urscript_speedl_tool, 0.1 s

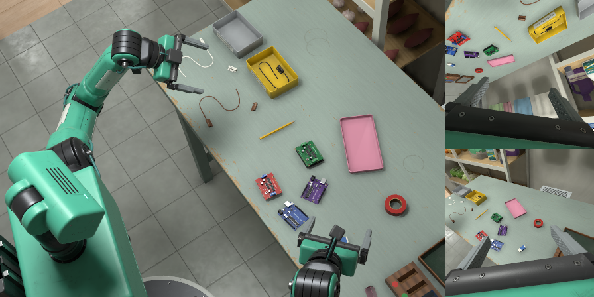R 73 1272 529, 29 55 79, 95 -4 -32, 110. L -239 1302 1010, 78 63 9, 16 -33 93, 110. Camera 1595, -12 86 50, 99 14 0

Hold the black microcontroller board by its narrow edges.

speedl(in_tool([0.098, -0.135, 0.112, 0.70, 0.43, -0.06]), a=5) # right
rq_move(0) # right
speedl(in_tool([0.000, 0.000, 0.000, 0.00, 0.00, 0.00]), a=5) # left
rq_move(0) # left
